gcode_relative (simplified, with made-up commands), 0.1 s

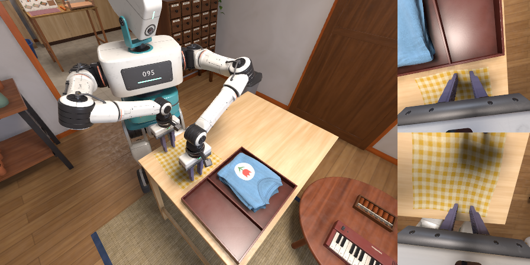R 266 10 786, 0 0 -100, 27 -96 0, 36. L 468 67 786, 0 0 -100, 27 -96 0, 36. Base. Camera 866 -103 1504, -63 29 -72, 41 91 1

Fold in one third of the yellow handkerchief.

T1 G91 G1 X-1.3 Y1.6 Z-4.1 A0.0 B0.0 C-0.5 S36.1
T2 G91 G1 X-1.5 Y-0.3 Z-3.8 A0.2 B0.1 C-0.2 S36.2
